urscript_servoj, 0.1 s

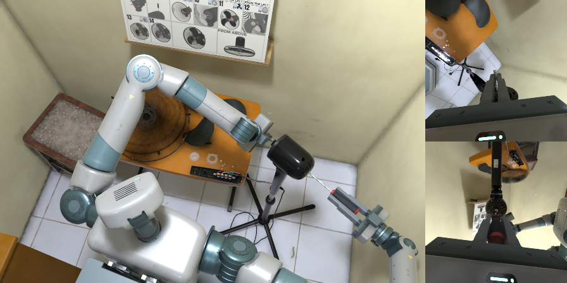R joints 56 104 -87 100 13 70 64, 413 -486 993, 43 90 -4, -89 44 13, 30. L joints 117 -4 -108 104 -99 59 -1, 551 -206 981, 44 -25 -86, 78 -36 50, 7. Torso joints 627. Base. Camera -101 -276 2259, 40 18 -90, 35 -94 -3
servoj([0.9710, 1.8072, -1.5218, 1.7539, 0.2182, 1.2200, 1.1231]) # right
rq_move(196) # right
servoj([2.0485, -0.0714, -1.8782, 1.8114, -1.7343, 1.0317, -0.0227]) # left
rq_move(241) # left
set_torso([0.627])
set_base([0.000, 0.000, 0.0000])

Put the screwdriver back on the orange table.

servoj([0.8761, 1.8061, -1.4487, 1.7750, 0.2484, 1.2026, 1.5637]) # right
rq_move(255) # right
servoj([2.0494, -0.0747, -1.8773, 1.8095, -1.7348, 1.0318, -0.0217]) # left
rq_move(255) # left
